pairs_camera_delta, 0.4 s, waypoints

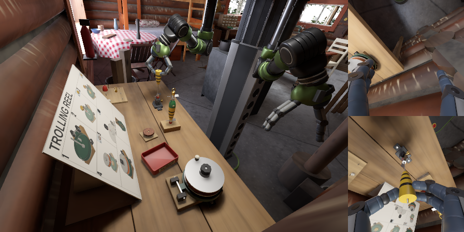R -78 -199 764, -13 96 25, 98 16 -13, 21, tips 0 -19 129, 12 20 131, -12 19 130. L 361 46 474, -16 92 36, 96 23 -16, 126, tips 0 75 145, 12 -74 147, -12 -74 147. Base. Camera 1318, 9 -80 -59

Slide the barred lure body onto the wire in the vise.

R: position x=-4 y=+43 z=+32 rotation rx=-0.1 ry=-0.1 rz=+0.1 grip=-15 thumb thumb_x=+0 thumb_y=+4 thumb_z=-2 index index_x=+0 index_y=-6 index_z=-3 middle middle_x=+0 middle_y=-3 middle_z=-1 | L: position x=+0 y=+0 z=+0 rotation rx=-0.1 ry=+0.0 rz=+0.0 | base forward=+0 left=+0 turn_left=+0.0
